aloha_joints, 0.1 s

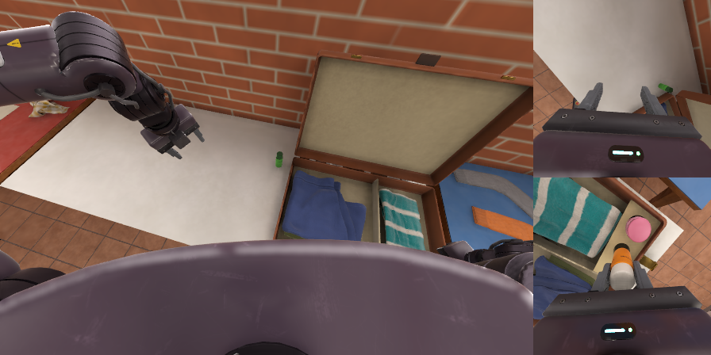R joints 82 136 -113 124 -63 -11 -35, 118 -501 149, 0 0 -100, -95 -32 0, 39. L joints 125 53 -116 125 -75 4 18, 452 204 336, 27 -1 -96, 60 -78 17, 69. Torso joints 822. Base. Camera 118 -4 735, 49 -2 -87, -4 -100 0
[2.173, 0.932, -2.020, 2.176, -1.304, 0.064, 0.317, 0.63, 1.439, 2.380, -1.969, 2.161, -1.103, -0.184, -0.605, 0.36, 0.822, 0.000, 0.000, 0.000]

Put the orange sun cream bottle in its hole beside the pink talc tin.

[2.173, 0.932, -2.020, 2.175, -1.304, 0.064, 0.317, 0.63, 1.445, 2.361, -2.006, 2.144, -1.071, -0.199, -0.611, 0.32, 0.822, 0.000, 0.000, 0.000]
